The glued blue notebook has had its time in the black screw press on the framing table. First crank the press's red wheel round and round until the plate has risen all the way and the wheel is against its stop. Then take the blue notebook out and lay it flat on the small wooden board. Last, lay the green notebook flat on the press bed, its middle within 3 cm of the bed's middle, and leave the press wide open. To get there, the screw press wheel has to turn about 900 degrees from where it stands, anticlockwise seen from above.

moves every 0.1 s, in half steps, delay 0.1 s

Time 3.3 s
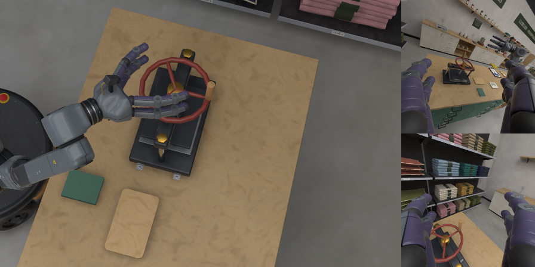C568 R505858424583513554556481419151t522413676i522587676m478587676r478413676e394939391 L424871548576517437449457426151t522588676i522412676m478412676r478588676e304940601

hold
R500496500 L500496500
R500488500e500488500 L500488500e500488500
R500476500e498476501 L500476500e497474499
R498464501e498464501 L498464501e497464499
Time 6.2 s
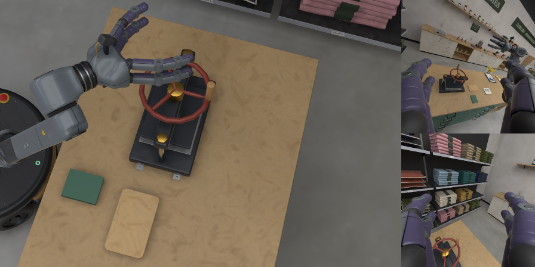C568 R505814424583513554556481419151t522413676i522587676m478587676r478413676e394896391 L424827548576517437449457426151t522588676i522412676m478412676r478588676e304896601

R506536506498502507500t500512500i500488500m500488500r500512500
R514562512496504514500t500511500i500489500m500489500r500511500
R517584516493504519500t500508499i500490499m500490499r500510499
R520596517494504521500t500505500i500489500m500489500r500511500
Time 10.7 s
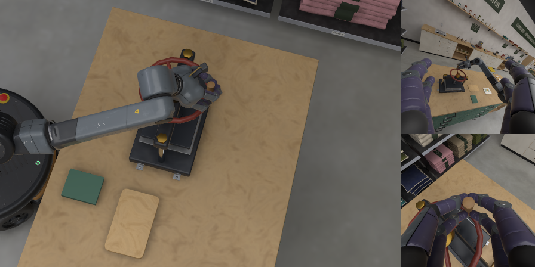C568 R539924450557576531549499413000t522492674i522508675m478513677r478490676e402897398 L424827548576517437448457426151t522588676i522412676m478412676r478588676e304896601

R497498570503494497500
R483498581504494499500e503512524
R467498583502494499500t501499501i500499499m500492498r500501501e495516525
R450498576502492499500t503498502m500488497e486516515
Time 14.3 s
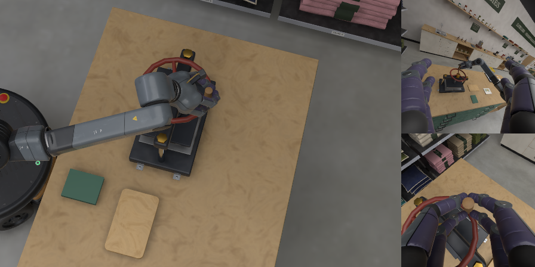C568 R538924447557576532549500413000t523491675i522509675m478513678r478490676e400894393 L424827548576517437449457426151t522588676i522412676m478412676r478588676e304896601

R499498586503496497500t500503500m500496497r500501500e517510528
R484498583503494497500i500496498m500495497r500500501e505512524
R468498581501492497500t500501500i500494497m500492496e497514518
R453498573502492499500i500492496m500487495r500499501e488514510
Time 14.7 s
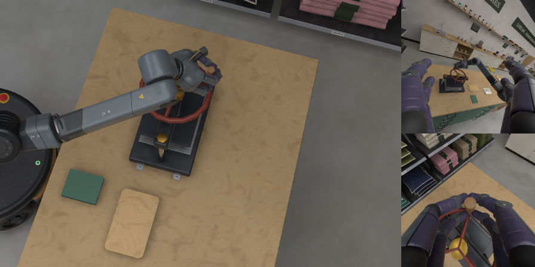C568 R538924464557575534552499415000t522493675i522510676m478516678r478491676e405895399 L424827548576517437449457426151t522588676i522412676m478412676r478588676e304896601

R442498564503494501500i500490495m500486495e480514504
R434500550500494500500i500488495m500486495e472512496
R432500538500494500500i500498499m500494498r500500499e468510491 L494498500
R442500522503496501500t500504499i500498499m500493498
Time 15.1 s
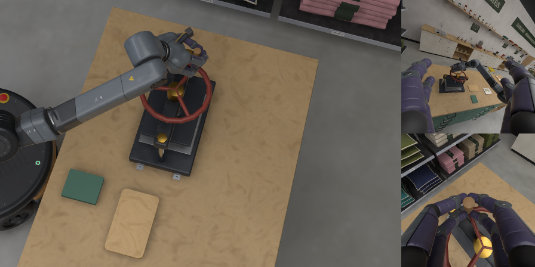C568 R527924477555575536556499417000t522491676i522507675m478512677r478489677e402898400 L424827548576517437449457426151t522588676i522412676m478412676r478588676e304896601

R454500512t500503499m500491496r500504497
R472500504501498502500t500504498i500496497m500488495r500505497
Rt500506497i500494496m500486494r500503498
Rt500508496i500493496m500486494r500503499
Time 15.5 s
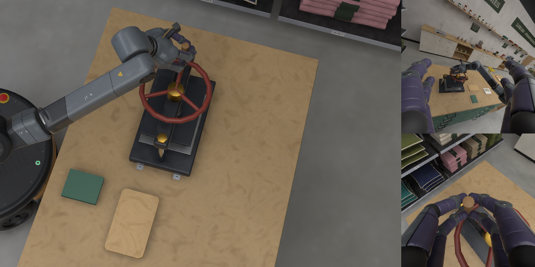C568 R520924480554575537557499418000t522490676i522510675m478512677r478490675e398899398 L424827548576517437448457426151t522588676i522412676m478412676r478588676e304896601

hold
R491500499
R479500500
R463500501
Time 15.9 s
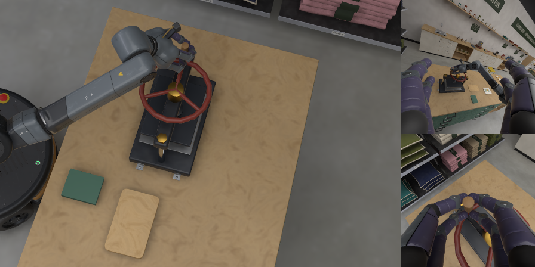C568 R520924480554576537558499418000t522491675i522509675m478511676r478490675e398899398 L424827548576517437449457426151t522588676i522412676m478412676r478588676e304896601

R443500499501498502500e459506481
R428500491t500503499i500497499m500496499r500501501e446506475
R420500477501498502500t499504499i500495499m500495498r500502502e435500466
R420500464t499506498i500493498m500493497r500503501e427496462
